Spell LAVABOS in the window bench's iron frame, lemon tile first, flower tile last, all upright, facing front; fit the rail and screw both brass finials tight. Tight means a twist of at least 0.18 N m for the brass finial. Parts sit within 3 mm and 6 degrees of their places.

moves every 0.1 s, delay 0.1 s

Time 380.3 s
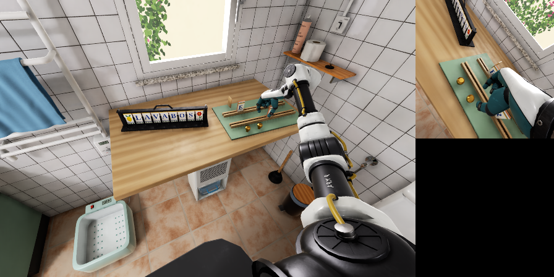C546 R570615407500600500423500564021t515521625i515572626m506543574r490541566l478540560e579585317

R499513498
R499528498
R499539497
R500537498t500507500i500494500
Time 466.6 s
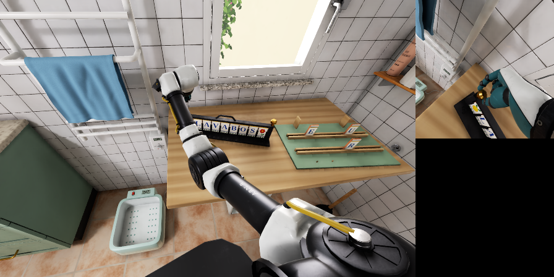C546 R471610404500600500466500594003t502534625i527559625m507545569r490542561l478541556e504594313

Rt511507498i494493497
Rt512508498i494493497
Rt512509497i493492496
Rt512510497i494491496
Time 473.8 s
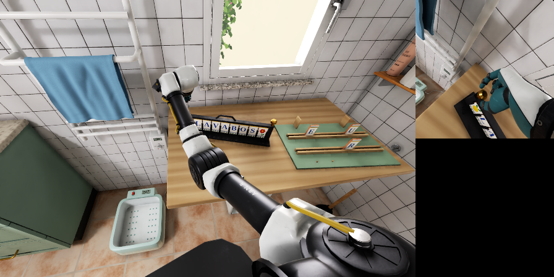C546 R471611404500600500466500594010t501529624i530564625m507545569r490542561l478541556e504594313

Rt504510500i497490498
Rt509512499i493488497
Rt510507500i494492498
hold
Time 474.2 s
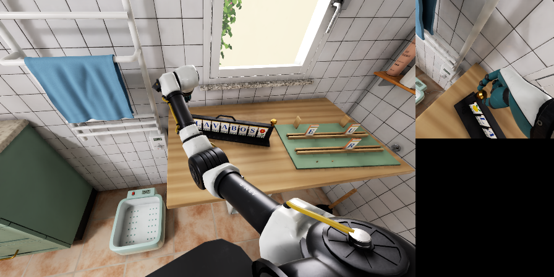C546 R471611404500600500466500594002t502535625i528558625m507545569r490542561l478541556e504594313

Rt510506499i495493497
Rt510507498i494493497
Rt511508498i494493497
Rt511509498i494492497
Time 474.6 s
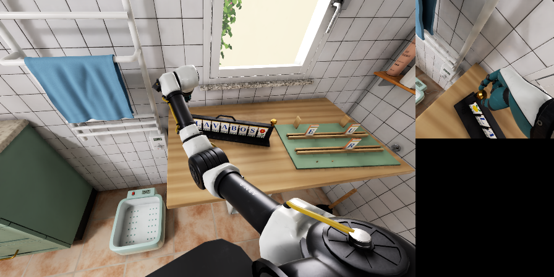C546 R471611404500600500466500594007t506531625i524561625m507545569r490542561l478541556e504594313

Rt511510497i494492497
Rt511511497
Ri497490497
Rt504500500i497501500
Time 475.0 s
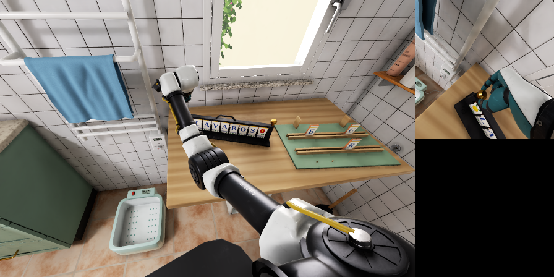C546 R471611404500600500466500594011t513529625i517564625m507545569r490542561l478541556e504594313

Rt502497499i498504500
Rt501496499i499505499
Rt498497499i503503499
Rt492500500i509501500
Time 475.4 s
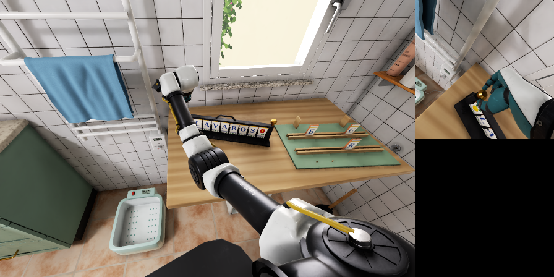C546 R471611404500600500466500594017t514525624i516568625m507545569r490542561l478541556e504594313

Rt486504500i513496500
Rt486507500i513493500
Rt493508500i507492500
Rt501510500i499491499
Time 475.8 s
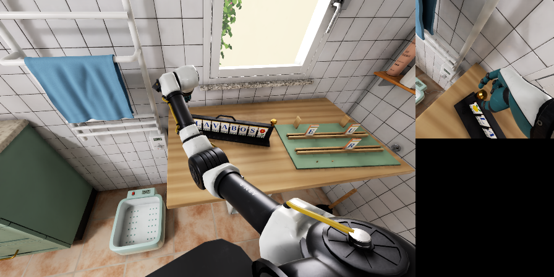C546 R471611404500600500466500594008t499530625i531562625m507545569r490542561l478541556e504594313

Rt507512500i494489498
Rt509511499i494489497
Rt510507500i495493498
Rt510506499
